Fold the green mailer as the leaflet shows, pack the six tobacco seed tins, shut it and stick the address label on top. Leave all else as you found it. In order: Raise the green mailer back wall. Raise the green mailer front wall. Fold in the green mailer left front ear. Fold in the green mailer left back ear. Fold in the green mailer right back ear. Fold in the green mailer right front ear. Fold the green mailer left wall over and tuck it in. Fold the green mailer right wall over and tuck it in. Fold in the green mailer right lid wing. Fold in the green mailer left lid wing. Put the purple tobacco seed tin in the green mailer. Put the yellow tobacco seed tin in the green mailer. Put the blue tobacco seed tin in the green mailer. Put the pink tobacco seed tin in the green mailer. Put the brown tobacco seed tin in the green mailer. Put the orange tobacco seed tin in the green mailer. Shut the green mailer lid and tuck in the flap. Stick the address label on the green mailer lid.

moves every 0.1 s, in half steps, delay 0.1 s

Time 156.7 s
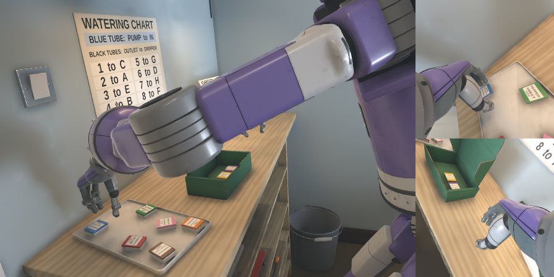C517 R535585524509600501401509487046t515516625i524577625m506577625r490541566e627532514 L422593411501600500585499447051t515486624i524420625m506420625r490459566e487527342

L483512501
hold
hold
hold
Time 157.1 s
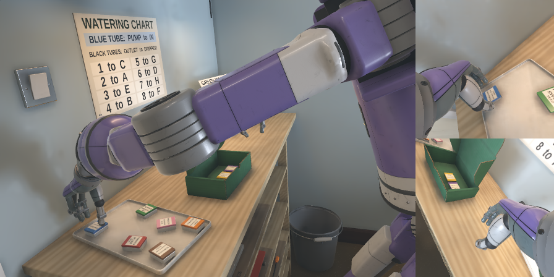C517 R535585524509600501401509487046t515516625i524577625m506577625r490541566e627532514 L418595411500600500585500447051t515486624i524420625m506420625r490459566e486528344

hold
hold
L501502502
hold
hold
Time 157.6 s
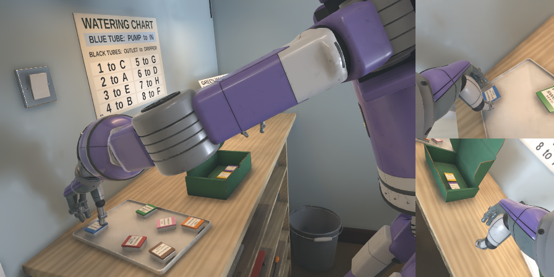C517 R535585524509600501401509487046t515516625i524577625m506577625r490541566e627532514 L418596411500600500585500447051t515486624i524420625m506420625r490459566e486528344

hold
L502512499t500496500i500505500m500505500
L504524500500498500500
L505528502t500496500i500505500
L505526502500498500500t500496500i500505500m500504500
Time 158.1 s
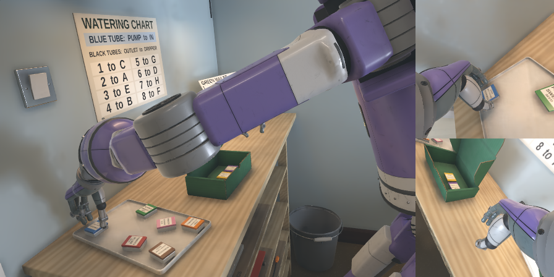C517 R535585524509600501401509487046t515516625i524577625m506577625r490541566e627532514 L418600412500600500585500448043t515482624i524425625m506425625r490459566e487530345

Lt500496500i500505500m500504500
L500506500t500496500i500505500m500504500
Lt500496500i500505500m500504500
Lt500496500i500505500m500504500
